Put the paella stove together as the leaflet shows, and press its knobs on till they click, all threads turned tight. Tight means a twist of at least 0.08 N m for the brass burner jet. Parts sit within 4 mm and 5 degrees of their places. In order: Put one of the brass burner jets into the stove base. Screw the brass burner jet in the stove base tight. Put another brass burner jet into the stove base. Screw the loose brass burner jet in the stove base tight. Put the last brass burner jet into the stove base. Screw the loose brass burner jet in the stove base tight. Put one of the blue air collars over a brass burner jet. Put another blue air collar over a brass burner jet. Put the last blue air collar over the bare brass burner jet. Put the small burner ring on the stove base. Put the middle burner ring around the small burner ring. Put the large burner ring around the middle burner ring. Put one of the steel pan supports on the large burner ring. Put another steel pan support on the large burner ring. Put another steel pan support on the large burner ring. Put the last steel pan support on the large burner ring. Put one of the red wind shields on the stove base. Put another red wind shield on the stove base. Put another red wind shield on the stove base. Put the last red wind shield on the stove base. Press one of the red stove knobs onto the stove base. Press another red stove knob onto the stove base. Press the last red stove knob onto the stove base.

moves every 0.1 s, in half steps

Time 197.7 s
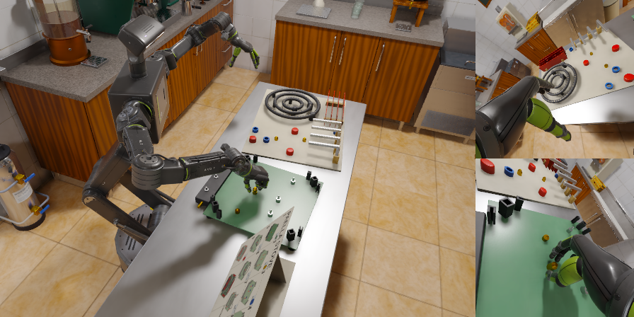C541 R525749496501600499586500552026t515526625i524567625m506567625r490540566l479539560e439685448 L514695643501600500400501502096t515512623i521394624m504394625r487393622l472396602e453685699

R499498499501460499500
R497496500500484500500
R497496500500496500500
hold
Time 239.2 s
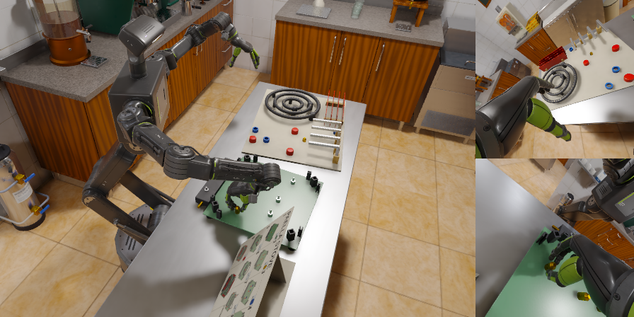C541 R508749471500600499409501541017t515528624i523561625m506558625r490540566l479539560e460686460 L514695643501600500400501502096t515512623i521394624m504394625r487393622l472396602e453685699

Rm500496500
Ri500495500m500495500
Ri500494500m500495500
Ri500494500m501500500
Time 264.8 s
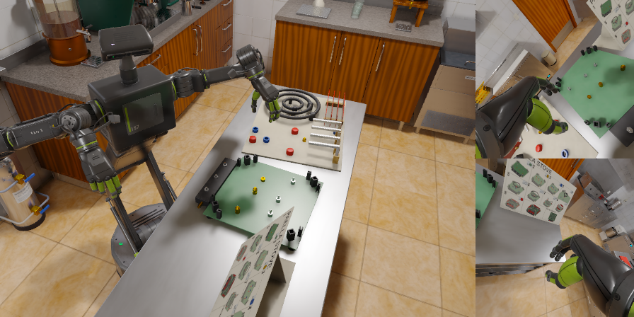C541 R412695438500600499562499422028t516525624i524569625m507569625r490541566l478539560e324673461 L533692539500600499421500561066t515494625i524415626m506412625r490460566l478461560e523685616

L586488577500444500500t500488500i500512500m500512500
L589492577501438499500t500489500i500512500m500512500
L591496579501432499500t500490500i500511500m500512500
L591498579501430499500t500491500i500506500m500511500
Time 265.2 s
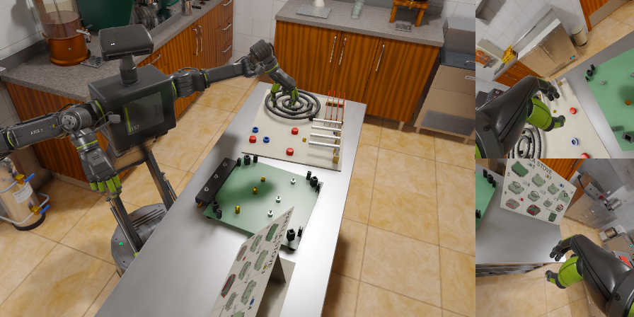C541 R412695438500600499562499422028t516525624i524569625m507569625r490541566l478539560e324673461 L553690556500600499402500518037t515481625i524430626m506427625r490460566l479461560e522686622

L588502579501428499500t500496500i500503500m500505500e496496510
L585512576501426499500t500497500i500501500m500503500e495484509
L584522575501426499500i500503499m500502499e495486509
L579538570500428497500t501488497i499507498m500507498r500500498l500500498e499492501
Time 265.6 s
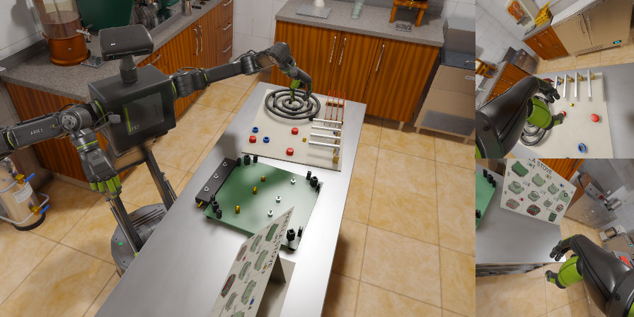C541 R412695438500600499562499422028t516525624i524569625m507569625r490541566l478539560e324673461 L571694572500600500406499465029t515476624i524433625m506432625r490460566l479461560e521684624

L573558562501428499500t500496499i500502499m500502499r500500499l500500499e501504496
L559580551501428499500t500500501i500498501m500498501r500500501e505512489
L545600537501430499500t499504501r500500501l500500501e509518479
L529610525501434499500e511522474
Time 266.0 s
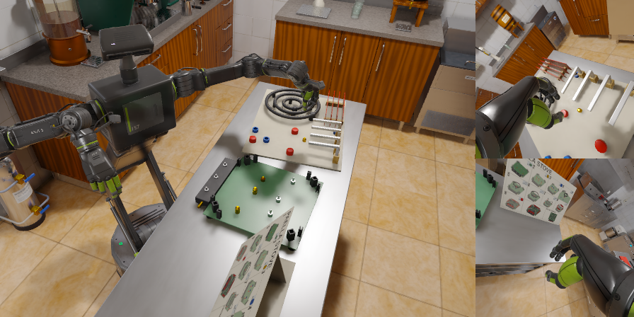C541 R412695438500600499562499422028t516525624i524569625m507569625r490541566l478539560e324673461 L583714582500600500436500423027t515474624i524432625m506432625r490460566l479461559e522686621

L517612517501440499500t500501500i500499500
L512612514499446499500
L510608510499452499500
L506590508500464500500
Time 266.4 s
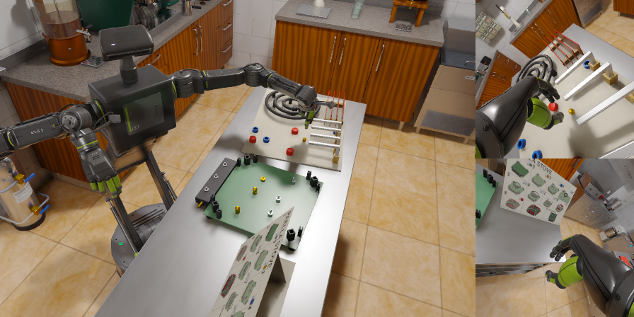C541 R412695438500600499562499422028t516525624i524569625m507569625r490541566l478539560e324674461 L586737585500600500470500405028t515475624i524432625m506432625r490460566l478461560e524692615

L503566506500480500500
L500538503
hold
hold
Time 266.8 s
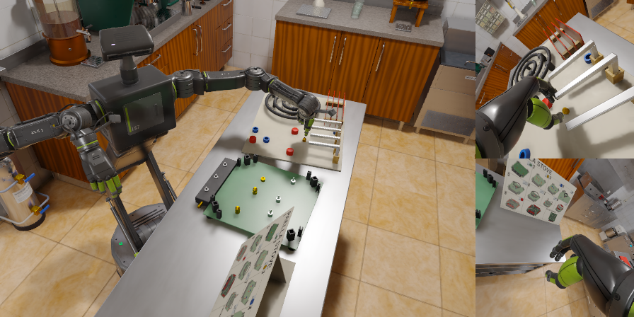C541 R412695439500600499562499422028t516525624i524569625m507569625r490541566l478539560e324674461 L587745585500600500475500403028t515475624i524432625m506432625r490460566l478461560e525696613

L497496500
hold
hold
L497512500
L494526500
